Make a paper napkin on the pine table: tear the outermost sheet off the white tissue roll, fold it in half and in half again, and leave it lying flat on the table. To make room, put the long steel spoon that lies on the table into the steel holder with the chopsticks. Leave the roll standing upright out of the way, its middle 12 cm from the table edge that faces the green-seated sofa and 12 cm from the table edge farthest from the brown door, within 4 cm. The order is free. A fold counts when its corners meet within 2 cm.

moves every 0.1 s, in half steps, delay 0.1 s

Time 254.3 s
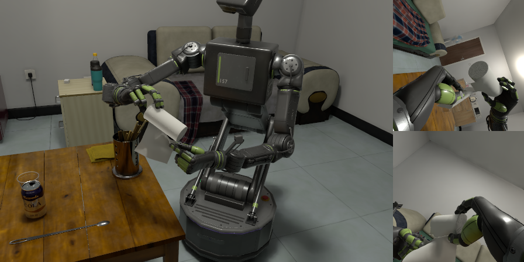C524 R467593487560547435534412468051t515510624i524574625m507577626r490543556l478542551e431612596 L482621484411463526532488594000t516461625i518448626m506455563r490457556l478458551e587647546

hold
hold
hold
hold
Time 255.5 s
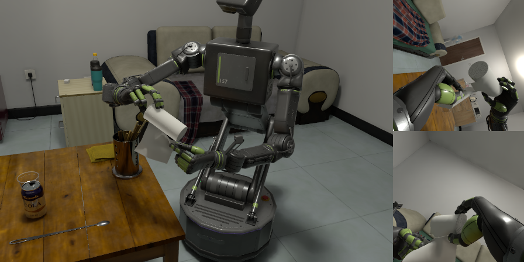C524 R467593487560547435534412468051t515510624i524574625m507577626r490543556l478542551e431612596 L482621484411463526532488594000t516461625i518448626m506455563r490457556l478458551e587647546

hold
hold
hold
hold
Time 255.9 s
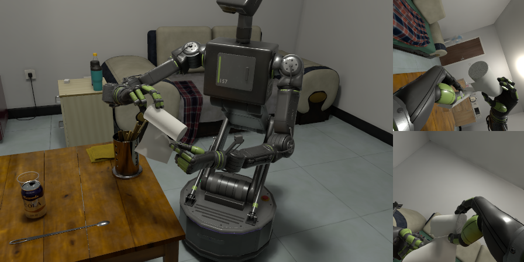C524 R467593487560547435534412468051t515510624i524574625m507577626r490543556l478542551e431612596 L482621484411463526532488594000t516461625i518448626m506455563r490457556l478458551e587647546

hold
hold
hold
hold
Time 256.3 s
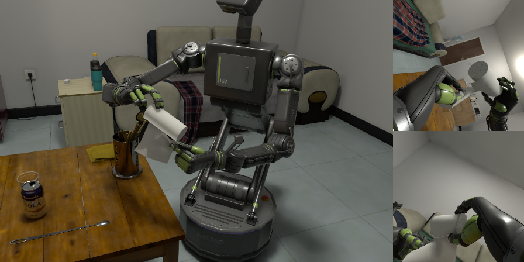C524 R467593487560547435534412468051t515510624i524574625m507577626r490543556l478542551e431612596 L482621484411463526532488594000t516461625i518448626m506455563r490457556l478458551e587647546

hold
hold
hold
hold
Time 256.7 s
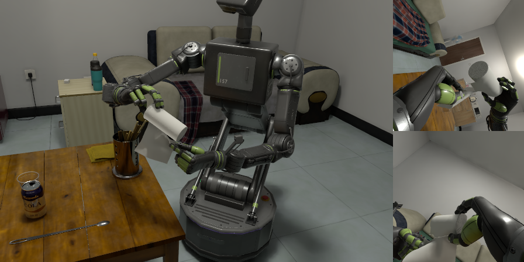C524 R467593487560547435534412468051t515510624i524574625m507577626r490543556l478542551e431612596 L482621484411463526532488594000t516461625i518448626m506455563r490457556l478458551e587647546

hold
hold
hold
hold
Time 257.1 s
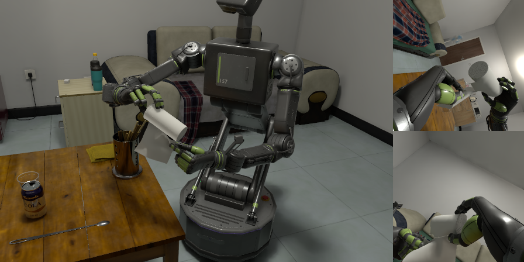C524 R467593487560547435534412468051t515510624i524574625m507577626r490543556l478542551e431612596 L482621484411463526532488594000t516461625i518448626m506455563r490457556l478458551e587647546

hold
hold
hold
hold
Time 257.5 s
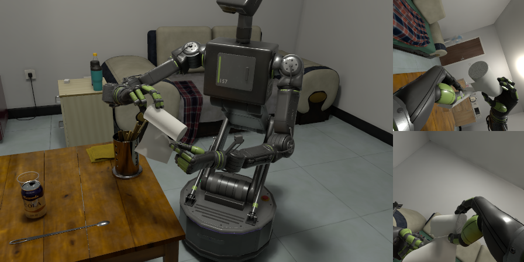C524 R467593487560547435534412468051t515510624i524574625m507577626r490543556l478542551e431612596 L482621484411463526532488594000t516461625i518448626m506455563r490457556l478458551e587647546

hold
hold
hold
hold
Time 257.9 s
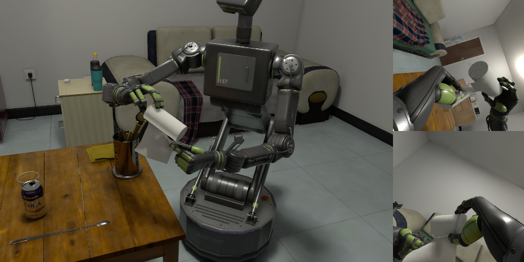C524 R467593487560547435534412468051t515510624i524574625m507577626r490543556l478542551e431612596 L482621484411463526532488594000t516461625i518448626m506455563r490457556l478458551e587647546

hold
R504484502499502494500e506510499 L510480496497502495500
R506470501495504489500e512520497 L516460492495506489500
R507456500492508484500 L522436486492508484500
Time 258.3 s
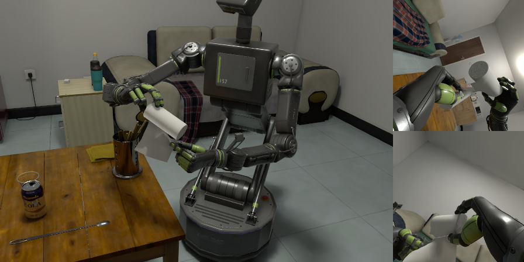C524 R467591488560544434531410468051t515510624i524574625m507577626r490543556l478542551e431612596 L483618484410466527533488594000t516461625i518448626m506455563r490457556l478458551e589646544

R509446499489510479500e518528496 L526422484489510479500
R509440499487510475500e527534490 L528414480487512475500
R509442499486510473500 L528414480486512473500e564358409
R507442500486510473500 L525412480487510475500e546368434
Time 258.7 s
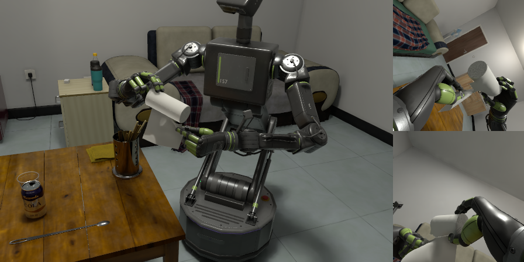C524 R469579487561528426514404474051t515510624i524574625m507577626r490543556l478542551e435618594 L488603479408484536538490592000t516461625i518448626m506455563r490457556l478458551e606626522

R508442502486510473500 L523412481487510475500e525392456
R508444502485512476500 L518412484486512473500
R508442502485512476500 L517412482484510474500
R510444501485510476500 L516410483484510477500
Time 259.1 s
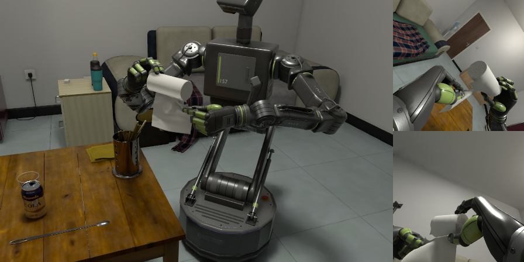C524 R470566486558509419494401485051t515510624i524574625m507577626r490543556l478542551e441623592 L493585475410505544544491590000t515461625i518448626m506455563r490457556l478458551e612600511

R511448503484510477500e555530468 L516412483484510477500
R507456503486508481500 L511428488487510480500
R505468504490506487500 L510448494491506485500
R504484502496504493500 L508472497495502491500
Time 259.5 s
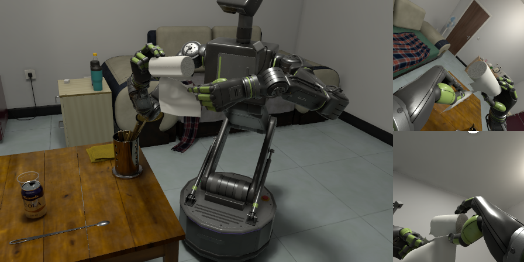C524 R472555486553491416478403496051t515510624i524574625m507577626r490543556l478542551e450629586 L496569471416524549549493587000t515461625i518448626m506455563r490457556l478458551e609586508

L506488499495500496500
R501496502 L506496499498500497500
L508496497498500497500
L509494499498500497500
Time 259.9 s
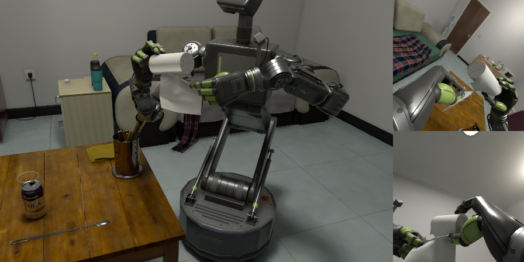C524 R472554486552490415476403497051t515510624i524574625m507577626r490543556l478542551e452629585 L498567470417529549549494587000t515461625i518448626m506455563r490457556l478458551e608582507

L507492500498498497500
L507494500498498497500
L507494500498500497500
L507492500498500497500
